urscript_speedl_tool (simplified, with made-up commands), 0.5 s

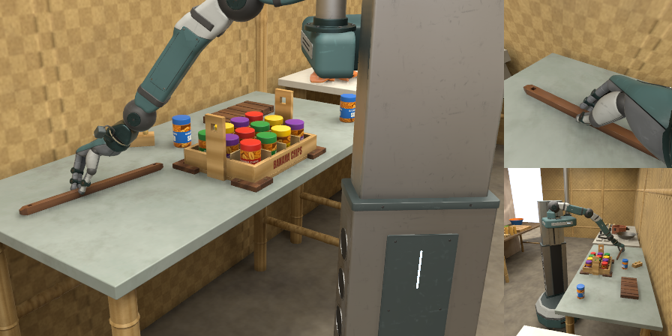R -416 547 1254, -31 89 -34, -74 0 68, 12, tips 16 34 126, 22 61 128, 3 60 129. Base. Camera 572, 0 37 93, 100 1 0

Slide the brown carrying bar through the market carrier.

speedl(in_tool([0.023, 0.001, -0.043, 0.00, 0.00, 0.00]), a=5)
rq_move(255)
set_thumb([-0.001, 0.003, -0.001])
set_index([0.000, 0.000, 0.000])
set_middle([0.000, 0.000, 0.000])
set_base([0.000, 0.000, 0.000])
